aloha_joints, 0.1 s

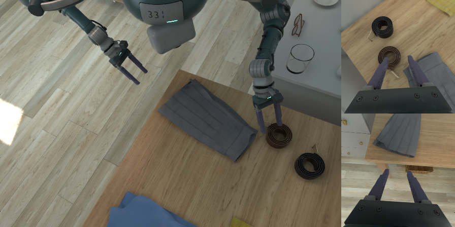R joints -61 65 -14 134 -147 18 -23, 98 -140 853, 27 59 -77, 91 -42 -1, 52. L joints -17 43 -7 113 11 -66 -124, 318 360 844, 49 27 -83, 48 -88 0, 56. Torso joints 624. Camera 749 123 1744, -47 -12 -88, -6 99 -11
[-0.290, 0.749, -0.114, 1.973, 0.185, -1.144, -2.172, 0.70, -1.062, 1.136, -0.249, 2.334, -2.569, 0.310, -0.399, 0.65, 0.624]

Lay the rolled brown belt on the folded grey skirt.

[-0.343, 0.870, -0.012, 1.847, 0.397, -1.024, -2.250, 0.70, -1.067, 1.135, -0.244, 2.337, -2.571, 0.313, -0.397, 0.66, 0.623]
